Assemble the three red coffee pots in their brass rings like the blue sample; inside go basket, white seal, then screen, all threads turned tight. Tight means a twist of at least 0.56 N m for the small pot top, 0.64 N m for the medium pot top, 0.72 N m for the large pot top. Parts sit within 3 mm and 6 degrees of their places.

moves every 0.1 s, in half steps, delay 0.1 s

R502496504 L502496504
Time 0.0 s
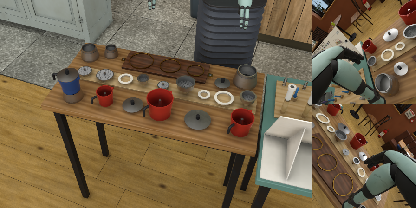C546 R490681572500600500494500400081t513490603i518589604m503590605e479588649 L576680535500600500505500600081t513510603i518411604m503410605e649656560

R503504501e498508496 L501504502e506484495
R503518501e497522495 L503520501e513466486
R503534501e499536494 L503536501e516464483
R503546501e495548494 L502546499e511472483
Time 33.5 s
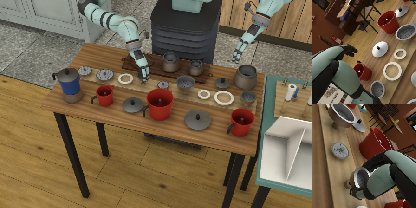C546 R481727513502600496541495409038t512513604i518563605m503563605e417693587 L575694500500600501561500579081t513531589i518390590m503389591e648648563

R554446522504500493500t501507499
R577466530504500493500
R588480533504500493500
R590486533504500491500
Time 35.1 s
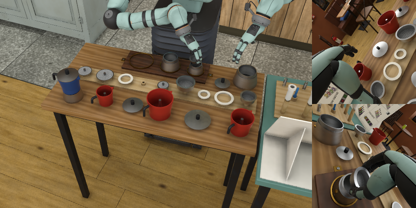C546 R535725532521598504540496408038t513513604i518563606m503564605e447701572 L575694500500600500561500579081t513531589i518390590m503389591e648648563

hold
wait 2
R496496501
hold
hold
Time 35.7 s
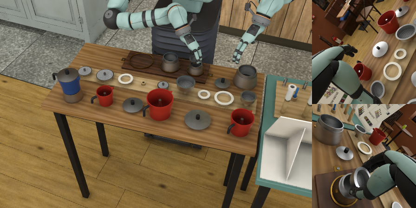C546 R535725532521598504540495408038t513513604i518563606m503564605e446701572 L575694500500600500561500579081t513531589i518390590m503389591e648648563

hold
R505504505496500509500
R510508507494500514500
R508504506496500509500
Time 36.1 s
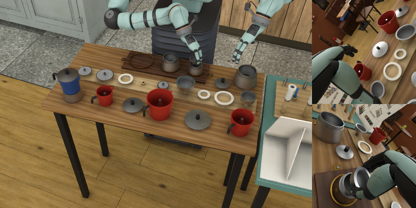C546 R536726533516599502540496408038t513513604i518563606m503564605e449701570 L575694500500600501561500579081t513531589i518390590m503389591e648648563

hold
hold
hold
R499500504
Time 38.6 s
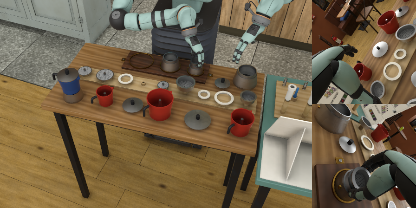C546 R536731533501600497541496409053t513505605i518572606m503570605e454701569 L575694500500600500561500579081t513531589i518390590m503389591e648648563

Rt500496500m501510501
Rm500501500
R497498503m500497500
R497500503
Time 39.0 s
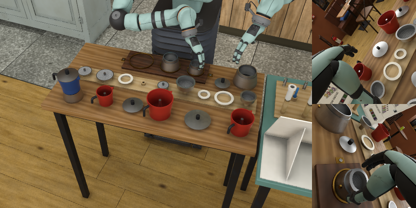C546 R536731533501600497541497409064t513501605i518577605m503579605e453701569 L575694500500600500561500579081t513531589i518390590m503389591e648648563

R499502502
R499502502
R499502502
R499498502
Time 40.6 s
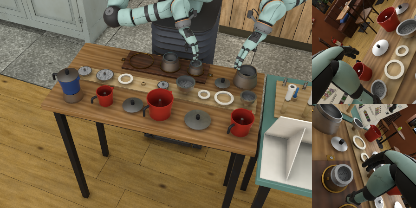C546 R525720534502600497541496409069t513499605i518581606m503580605e443696570 L578703494498600498565503576081t513523596i518399598m503399599e649654562

R395476511i500502500 L522572454493510504500t500495503i500513508m500512507
R394476514502500501500 L521570459493510504500t500496502i500511505m500512504
R394476514 L517564470495508504500t500496502i500507503m500511502
R394478514 L512554482496506501500t500494503i500505501m500504500
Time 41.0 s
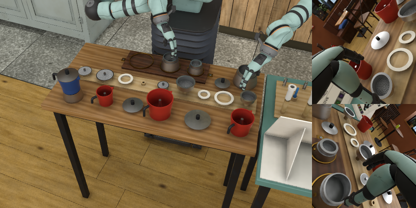C546 R502715537502600497541497409074t513496605i518583605m503582605e422692580 L582719485494600495571508570081t513517600i518415606m503414605e647666559

R394478514 L506530492t500493504i500502500m500503501
R394476514502500501500 Lt500492503m500502500
R394476514 L499498502498500501500t500497500i500501500m500503500
R394478514e445464584 Lt500488503i500509501m500505500
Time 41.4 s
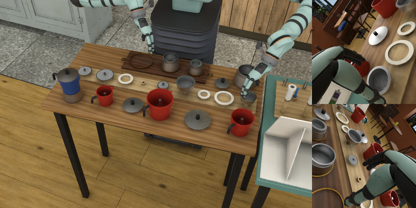C546 R475710540501600498541498409074t513496605i518583605m503582605e405684598 L583724483494600494572509569079t513509603i518417606m503417605e647670559

R396478513e452464586 Lt500495501i500500499m500500501
R396478513501500502500e461458584 Lt500490503i500504501m500502501
R395478511e469454582 Lt500502499i500495499m500498500
R395476511e476450577 Lt500503499
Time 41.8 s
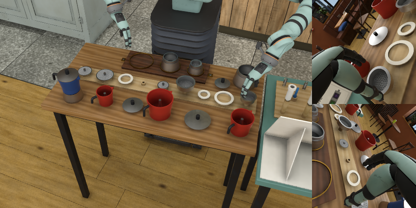C546 R452705542501600498541498409074t513496605i518583605m503582605e396674617 L583724483494600493572509569071t513502605i518419606m503418606e647670559

R396478513502500501500e483452571
R396478513e491456563
R399482512e495462555 L501496502
R408490512e498472544
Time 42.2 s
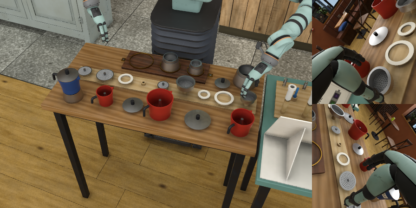C546 R432702544501600499541499409074t513496605i518583605m503582605e393664632 L583723483494600493572509569075t513505605i518417605m503417605e647670559

R422502512e501488531
R440510509
R466508505
hold
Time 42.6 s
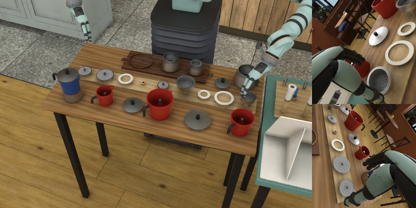C546 R419703545501600499541499409074t513496605i518583605m503582605e393662638 L583723483494600493572509569075t513505605i518417605m503417605e647670559

hold
hold
hold
hold
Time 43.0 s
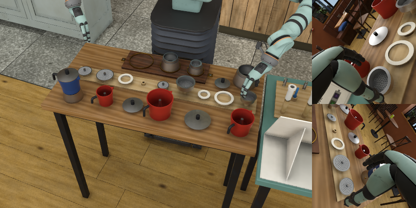C546 R419703545500600499541499409074t513496605i518583605m503582605e393662638 L583723483494600493572509569075t513505605i518417605m503417605e647670559

R503498503
hold
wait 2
L501518502
L502538501502500499500
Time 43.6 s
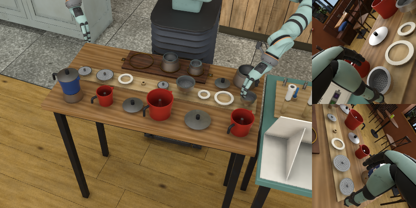C546 R419704545500600499541499409074t513496605i518583605m503582605e393662638 L583724483494600493572509569075t513505605i518417605m503417605e646671559

L502540501
L501532502
L501518502
hold
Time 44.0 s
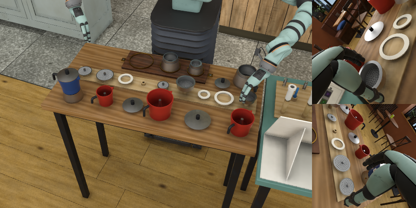C546 R419704545500600499541499409074t513496605i518583605m503582605e393662638 L583733483494600495572508569075t513505605i518417605m503417605e645675559

hold
Lt500498500i500504500m500502500
Lt500492500i500509500m500508500
Lt500488500i500513500m500512500
Lt500489500i500513500m500512500
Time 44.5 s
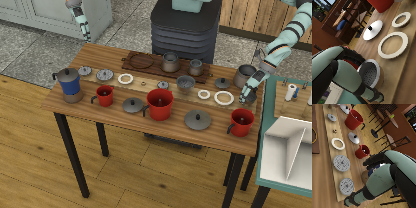C546 R419704545500600499541499409074t513496605i518583605m503582605e393662638 L583733483494600494572508569060t513498605i518425605m503424605e645675559

Li500503500m500511500
Lt500498500i500502500m500498499
Lt500493500i500504500m500497499
Lt500489500i500507500m500499499
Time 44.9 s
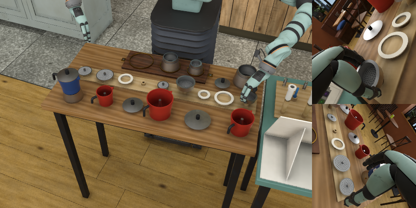C546 R419704545500600499541499409074t513496605i518583605m503582605e393662638 L583733483494600494572508569055t513496605i518428605m503429605e645675559

hold
Lt501488500i499510500m500505500
Li499510499
hold
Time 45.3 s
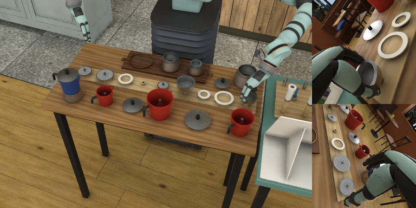C546 R419704545500600499541499409074t513496605i518583605m503582605e393662638 L583733483494600494572508569051t513493605i518429605m503429605e645675559

Lt500489499
hold
hold
L502496501
L502494501
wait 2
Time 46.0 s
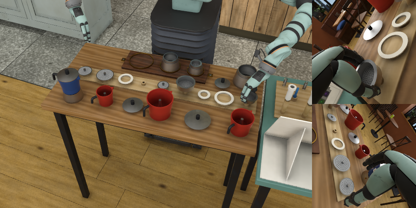C546 R419704545500600499541499409074t513496605i518583605m503582605e393662638 L583733483494600494572508569051t513493604i518430605m503429605e645675559

hold
L497496503495500489500
L493492504493500481500
L495472505496500487500
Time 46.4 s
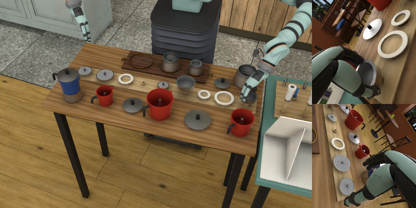C546 R419704545500600499541499409074t513496605i518583605m503582605e393662638 L583732483501600491572505569051t513493604i518430605m503429605e645674558

L495450505
L489434512
L475426522501500498500
L451440539503500497500
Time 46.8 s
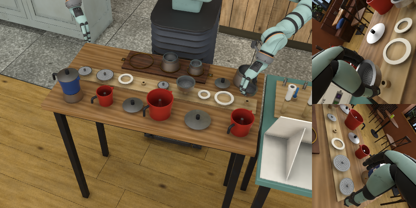C546 R419703545500600499541499409074t513496605i518583605m503582605e393662638 L579718487505600491572503569050t513493604i518430605m503429605e646667557

L430464553503500497500
L419480560503502497500
L418488563505502496500
L419492565
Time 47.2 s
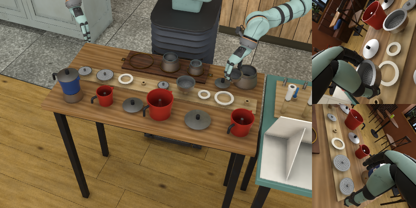C546 R419704545500600499541499409074t513496605i518583605m503582605e393662638 L561714500507600494573499569050t513493604i518430605m503429605e642667552

L419492565504500499500
L419492565505500496500
L417494565505500496500
L416494563503500497500
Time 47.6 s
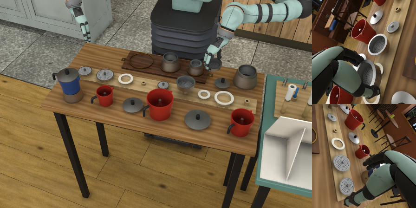C546 R419704545500600499541499409074t513496605i518583605m503582605e393662638 L542714514510599497572495569050t513493604i518430605m503429605e631673542

L418492563503500497500
L419492565503500497500
L419494565503500497500
L419494565505500496500
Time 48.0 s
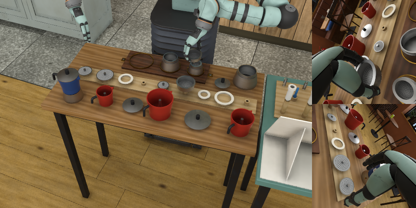C546 R419704545500600499541499409074t513496605i518583605m503582605e393662638 L524713528513599499572491569050t513493604i518430605m503429605e611676530

L419498565e391506467
L424506561504500499500e396510478
L434516554504500499500e407514489
L460534534504502499500
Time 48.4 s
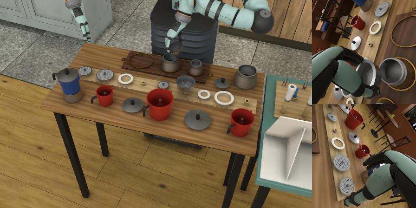C546 R419704545500600499541499409074t513496605i518583605m503582605e393662638 L509715539515599501572488569050t513493604i518430605m503429605e588677525

L485546515
L501532504
L505510503500500500500
L502498501
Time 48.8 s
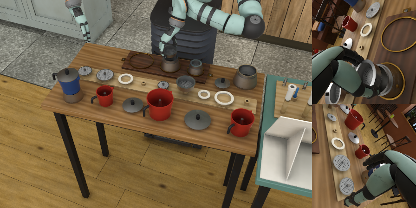C546 R419703545500600499541499409074t513496605i518583605m503582605e393662638 L507722541516599502572487568050t513493604i518430605m503429605e586682526

hold
L502498501
L505506503
L507514504498498501500
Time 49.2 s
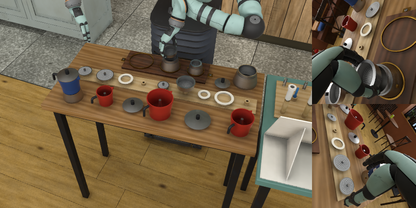C546 R419704545501600499541499409074t513496605i518583605m503582605e393662638 L507723541516599502572487568050t513493604i518430605m503429605e586683526

L505514503
L502510501500500500500
L499506498
L499502498498500501500
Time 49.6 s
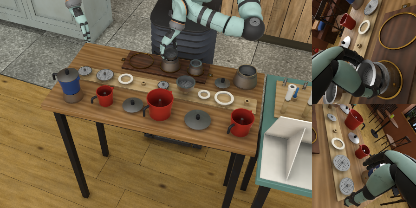C546 R419704545500600499541499409074t513496605i518583605m503582605e393662638 L507726541516599502572487569050t513493604i518430605m503429605e586685527

L502502501493500506500
L505504505487500514500
L506506507486500516500
L506504507487500514500
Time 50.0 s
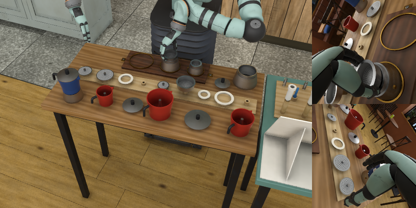C546 R419704545501600499541499409074t513496605i518583605m503582605e393662638 L508727541508600495572498569050t513493604i518430605m503429605e589689529

L505502503
L502500501497500503500
hold
L502500501500500500500
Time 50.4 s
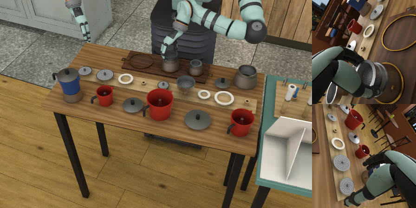C546 R419704546500600499541499409074t513496605i518583605m503582605e393662638 L508728541504599491572503569051t512493604i518431605m503429605e591691530

Lt501492500i500506500
Lt501497500i500502500m500501500
Lt500501500i500499500m500499500
Lt500501500i500499500m500498500
L502500499t500502500i500498500m500498500
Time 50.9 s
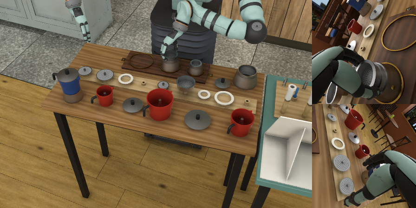C546 R419704545500600499541499409074t513496605i518583605m503582605e393662638 L508728541504599491572503569054t512495604i518429605m503428605e591691530

Lt500502500i500498500m500497500
L502500501t500505500i500493500m500494500
Lt501511500i500487500m500490500
Lt501512499i500488500m500490500
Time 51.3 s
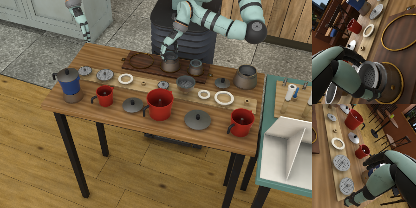C546 R419704545500600499541499409074t513496605i518583605m503582605e393662638 L508728541504599491572503569072t512504604i518418605m503420605e591691530

L502496501t501506500i500493500
Lt500501500i500499500
Lt500498501
hold
L502500501
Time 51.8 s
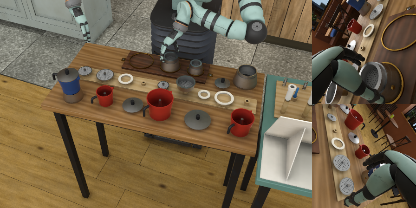C546 R419704545500600499541499409074t513496605i518583605m503582605e393662638 L508728541504599491572503569079t513507604i518415605m503415605e591691530

L502502501
L502502501
L502504501
hold
